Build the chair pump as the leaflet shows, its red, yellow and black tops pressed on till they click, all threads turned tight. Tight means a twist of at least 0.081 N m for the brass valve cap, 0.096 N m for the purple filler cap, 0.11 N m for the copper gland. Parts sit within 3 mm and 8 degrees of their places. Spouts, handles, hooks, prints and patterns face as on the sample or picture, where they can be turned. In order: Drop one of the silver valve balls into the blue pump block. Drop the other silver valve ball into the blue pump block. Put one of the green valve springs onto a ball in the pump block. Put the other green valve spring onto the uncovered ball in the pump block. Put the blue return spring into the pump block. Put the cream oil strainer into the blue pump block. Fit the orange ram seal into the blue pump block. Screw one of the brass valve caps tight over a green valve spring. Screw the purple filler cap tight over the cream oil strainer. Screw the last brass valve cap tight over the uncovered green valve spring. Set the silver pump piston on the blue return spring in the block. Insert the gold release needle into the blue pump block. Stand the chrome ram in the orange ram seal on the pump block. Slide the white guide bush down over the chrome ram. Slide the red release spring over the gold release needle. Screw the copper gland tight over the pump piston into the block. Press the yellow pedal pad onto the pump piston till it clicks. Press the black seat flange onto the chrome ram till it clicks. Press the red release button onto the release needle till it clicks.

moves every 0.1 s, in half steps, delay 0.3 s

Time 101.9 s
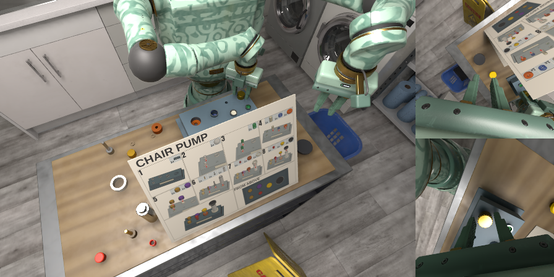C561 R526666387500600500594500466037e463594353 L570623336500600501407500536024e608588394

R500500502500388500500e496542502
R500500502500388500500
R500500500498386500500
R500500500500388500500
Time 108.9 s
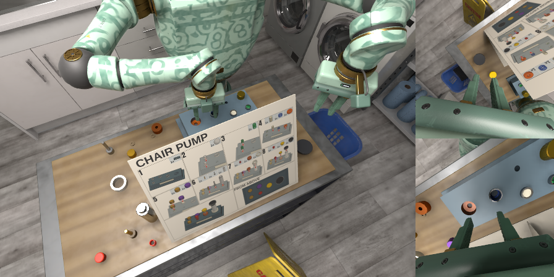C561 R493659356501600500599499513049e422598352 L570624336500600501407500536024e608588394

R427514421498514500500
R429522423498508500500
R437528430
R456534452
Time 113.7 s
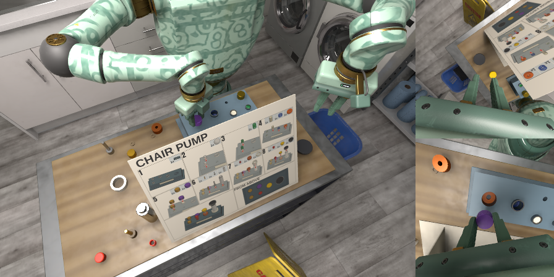C561 R490656355500600500561500579032e416590355 L570624336500600501407500536024e608587394

R584508539500456498500
R571518531500470498500
R545526520500484498500
R518530509
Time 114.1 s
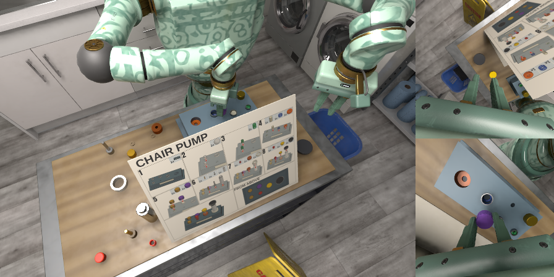C561 R510656364499600501521499598032e437591350 L570624336500600501407500536024e608587394

R504520502
hold
hold
hold
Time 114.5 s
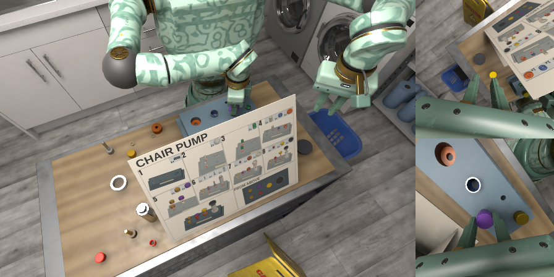C561 R518662368500600501510499600032e448597350 L570624336500600501407500536024e608587394

R500502500
R500506500
R500510500
R498510500
R498510502
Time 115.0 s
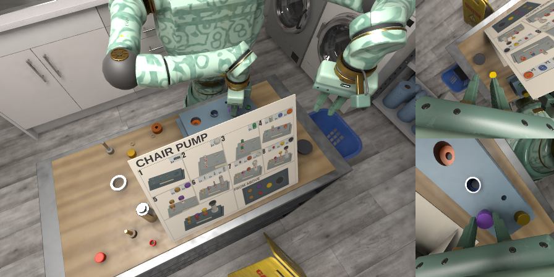C561 R518662368500600501510499599032e448597350 L570623336500600501407500536024e608587394

R500510502
R500500500
hold
hold
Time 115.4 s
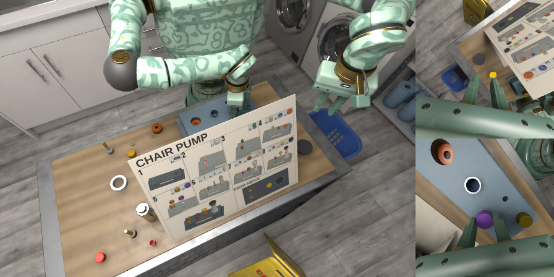C561 R518664368501600501510499599032e448599350 L570623336500600501407500536024e608587394

hold
hold
hold
R500500502
R500502502
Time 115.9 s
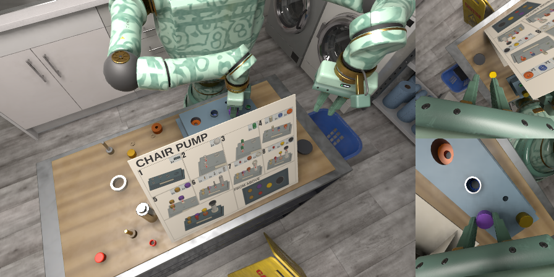C561 R518664368500600501510499599032e448599350 L570624336500600501407500536024e608587394

R500506502
hold
hold
R500504502
R500500502
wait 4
R498500500
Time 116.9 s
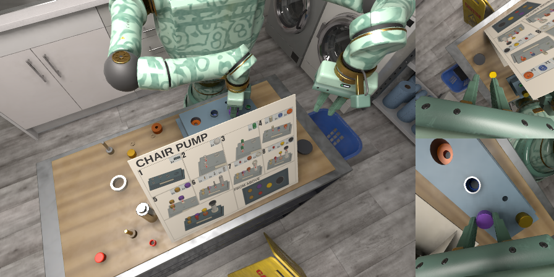C561 R518665368500600501510499599032e448599350 L570624336500600501407500536024e608588394

R498502500
R500504500
R500504500
R498504500
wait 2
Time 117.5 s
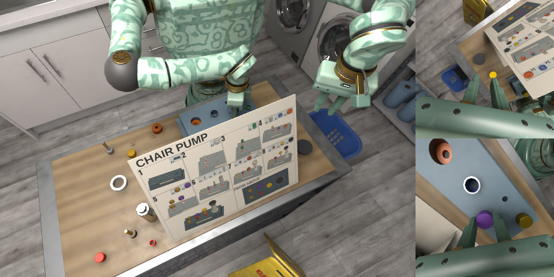C561 R518665368500600501510499599032e448599350 L570623336500600501407500536024e608587394

hold
R500504498
R498504498
R496504500
hold
R498504502
hold
R500504502
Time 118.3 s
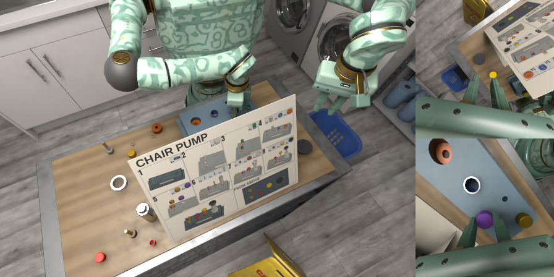C561 R518665368501600501510499599032e448599350 L571624336500600501407500536024e608587394

hold
R500504500
R502504500
R502504498
R500504498
R500502496
R500504496
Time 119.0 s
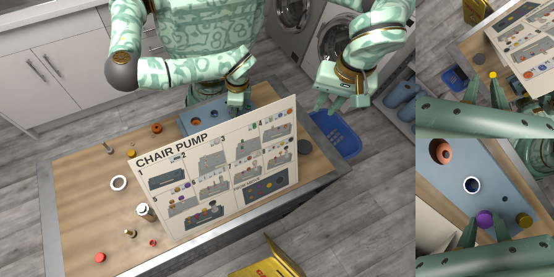C561 R518665368500600501510499599032e448599350 L570623336500600501407500536024e608587394

R498504496
R496504494
R496504496
hold
R494504498
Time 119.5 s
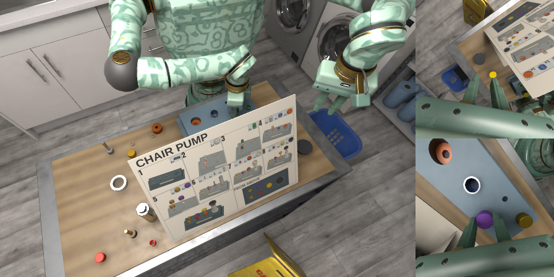C561 R518665368501600501510499599032e448599350 L571623336500600500407500536024e608587394

R492504498
R494504500
hold
R498504502
R500504502
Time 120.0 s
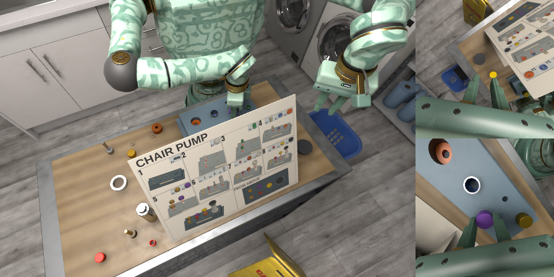C561 R518665368501600501510499599032e448600350 L571624336500600501407500536024e608587394

R502504504
hold
hold
hold
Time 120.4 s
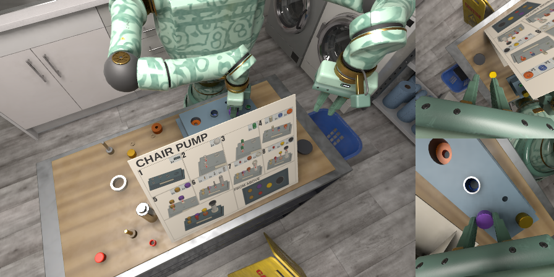C561 R518665368501600501510499599032e448599350 L570623336500600501407500536024e608587394

R500504502
hold
R502504504
R504504506
R506502504
hold
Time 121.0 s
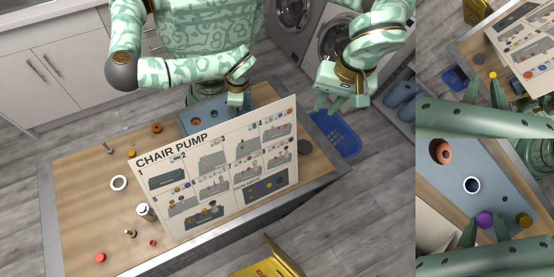C561 R518665368500600501510499599032e448599350 L570623336500600501407500536024e608587394

R506504504
R502504502
R500502502500500500500
hold
R496502500
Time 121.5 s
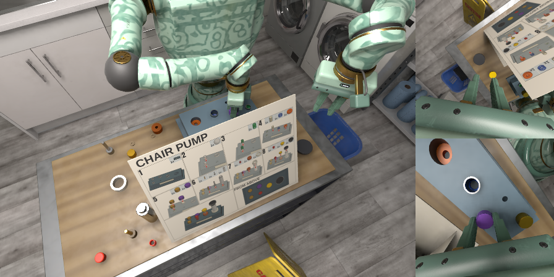C561 R518665368500600501511499599032e449599350 L570623336500600501407500536024e608587394

R498500502
R500498504
R500496504
R500498504
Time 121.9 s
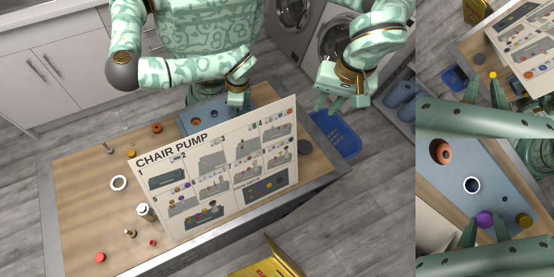C561 R518665368500600501510499599032e449599350 L571624336500600501407500536024e608587394

R500500502
R500504502
R498506502
R500506504
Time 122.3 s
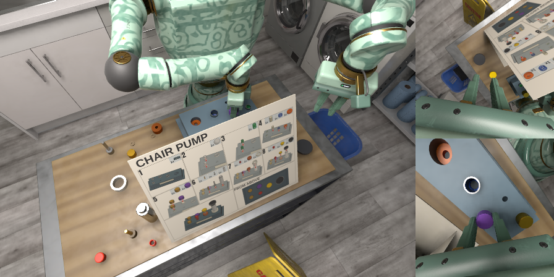C561 R518665368500600501510499599032e449599350 L570624336500600501407500536024e608587394

R502506504
R504504504
R506504504
R508504504
hold
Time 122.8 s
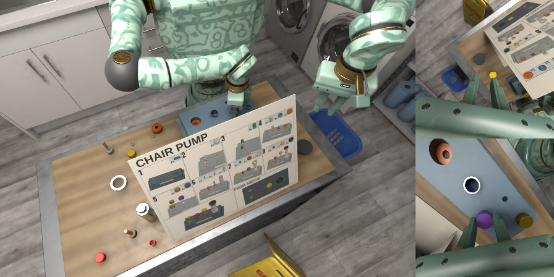C561 R518665368500600500511500599032e449599350 L570624336500600501407500536024e608587394

R506502504
R504502502
R500502502
R498502502
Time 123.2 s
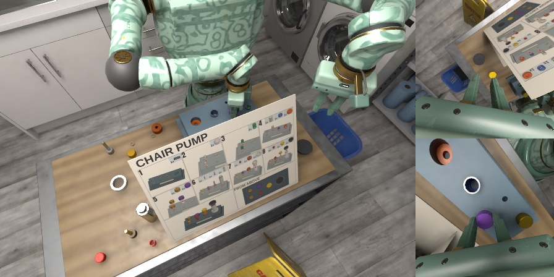C561 R518665368499600501511500599032e450599351 L570623336500600501407500536024e608587394

R496504500
R494504500
hold
hold
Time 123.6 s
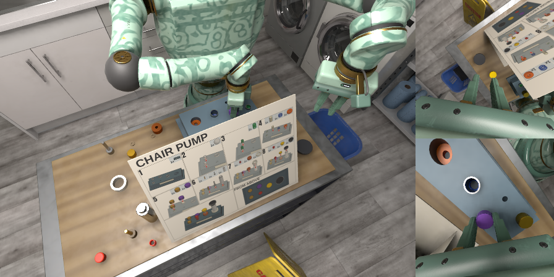C561 R518665368500600501510499599032e449599350 L571624336500600501407500536024e608587394

R496504500
R498504500
R496504498500500502500
hold
R498504496
